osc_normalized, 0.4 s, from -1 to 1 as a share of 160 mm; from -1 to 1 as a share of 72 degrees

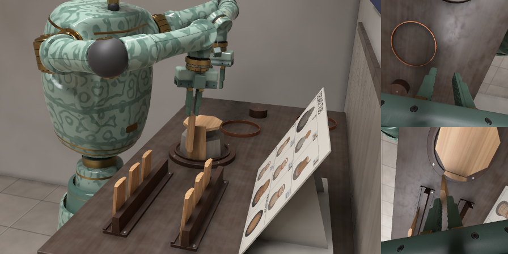R 445 -85 174, -6 -8 -100, 70 71 -10, 11. L 338 247 157, -1 -1 -100, -96 -26 1, 30. Base. Camera 1056 -1100 586, -48 80 -36, 85 52 2

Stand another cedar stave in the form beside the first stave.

[-0.300, 0.217, -0.193, -0.001, 0.001, 0.177, 0.86, -0.001, 0.002, -0.001, 0.000, 0.000, 0.000, 0.45, 0.000, 0.000, 0.000]
